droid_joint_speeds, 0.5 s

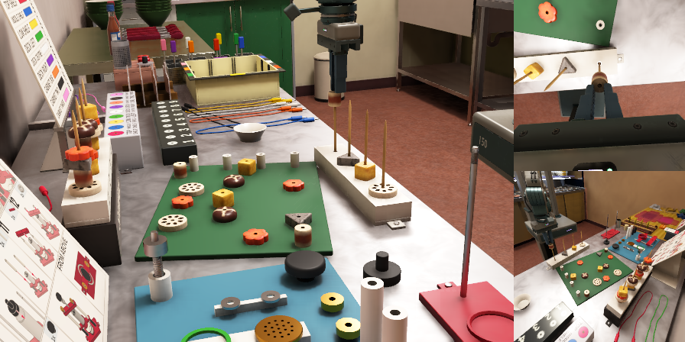R joints 9 15 -12 121 5 44 -31, 437 -138 169, 0 0 -100, 12 -99 0, 13. Torso joints 489. Base. Camera 690 975 422, -7 -93 -35, -99 10 -5

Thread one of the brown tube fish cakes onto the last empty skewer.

[-0.04, 0.21, -0.01, -0.05, -0.04, 0.00, 0.07, 0.88, 0.000, 0.000, 0.000, 0.000]
